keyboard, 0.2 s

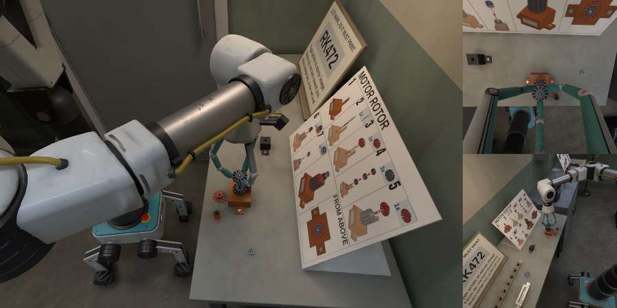R 7 504 375, 0 100 -1, -55 -1 -84, 33, tips 0 -22 199, 20 12 199, -20 12 199. Base. Camera 610, -2 75 66, 100 3 0

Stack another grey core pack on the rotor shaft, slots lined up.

> f12 x15
